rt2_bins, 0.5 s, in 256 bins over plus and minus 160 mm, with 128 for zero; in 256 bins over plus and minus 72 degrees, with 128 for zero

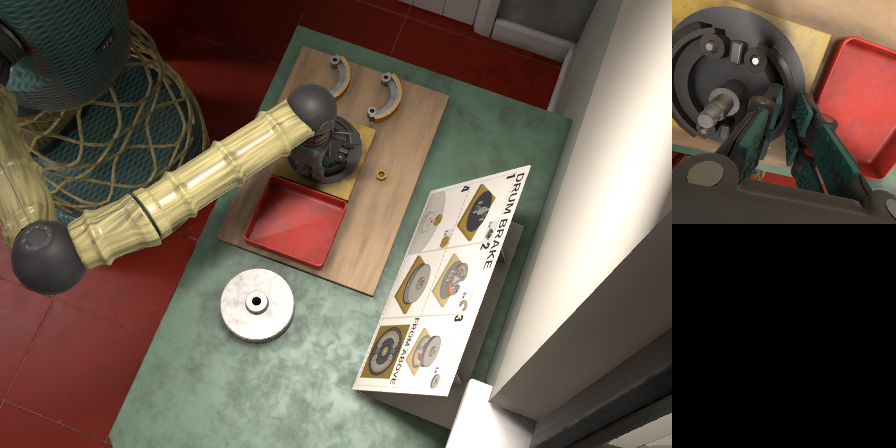R 707 -15 85, 0 0 -100, 19 -98 0, 15. Camera 1115 -612 1766, -17 29 -94, 85 53 1

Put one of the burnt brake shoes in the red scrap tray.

0 127 128 154 128 128 125 255
